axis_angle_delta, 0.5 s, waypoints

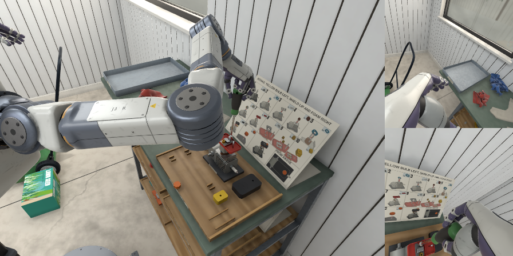R 446 -618 352, 1 0 -100, 5 -100 1, 23, tips 8 28 123, 24 61 124, 6 70 125, -10 42 56, -22 42 51. L 520 273 436, 25 -72 -64, -91 -41 11, 96, tips 15 12 123, 21 -106 124, 4 -106 125, -13 -107 122, -28 -104 102. Camera -219 -630 739, 75 18 -63, 23 -97 0

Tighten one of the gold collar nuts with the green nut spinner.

right position: -0.1 0.0 0.1; rotation: 0.04 -0.10 0.99 1.2; gripper: 0.6; thumb: 1.8 2.2 -0.7; index: -0.3 -0.7 -0.2; middle: -0.1 -1.5 -0.5; ring: 0.0 -0.1 0.0; little: 0.1 -0.1 0.0
left position: -0.1 -0.1 0.1; rotation: 0.20 -0.93 0.30 0.1
